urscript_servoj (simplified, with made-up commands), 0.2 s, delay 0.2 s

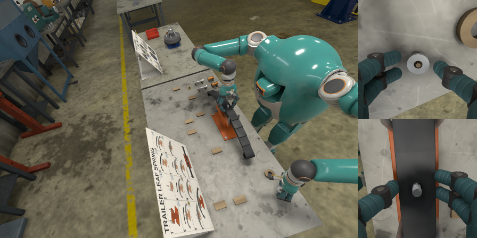R joints 92 51 -56 129 -91 91 -75, 358 -43 163, 7 19 -98, 99 -15 4, 39, tips 0 -29 145, 12 27 146, -12 27 147. L joints 66 101 -70 122 -92 64 -94, 361 403 27, -1 0 -100, -68 -73 0, 38, tips 0 28 146, 12 -27 147, -12 -27 146. Torso joints 442. Base. Camera 748 468 864, -13 -63 -77, -91 38 -17
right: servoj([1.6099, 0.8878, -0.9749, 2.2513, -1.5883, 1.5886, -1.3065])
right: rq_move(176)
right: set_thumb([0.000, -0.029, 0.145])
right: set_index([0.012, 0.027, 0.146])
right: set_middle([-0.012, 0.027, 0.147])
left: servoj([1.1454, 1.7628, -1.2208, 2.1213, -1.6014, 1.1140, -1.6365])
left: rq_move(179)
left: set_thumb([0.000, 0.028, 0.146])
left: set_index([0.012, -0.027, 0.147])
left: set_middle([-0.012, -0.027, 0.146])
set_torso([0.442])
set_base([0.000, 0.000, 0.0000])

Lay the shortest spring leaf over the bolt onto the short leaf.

right: servoj([1.6008, 0.8861, -0.9816, 2.2511, -1.6013, 1.5835, -1.3093])
right: rq_move(206)
right: set_thumb([0.000, -0.022, 0.144])
right: set_index([0.012, 0.021, 0.145])
right: set_middle([-0.012, 0.021, 0.146])
left: servoj([1.1351, 1.7520, -1.2260, 2.1151, -1.6162, 1.1021, -1.6313])
left: rq_move(190)
left: set_thumb([0.000, 0.023, 0.146])
left: set_index([0.012, -0.023, 0.147])
left: set_middle([-0.012, -0.023, 0.146])
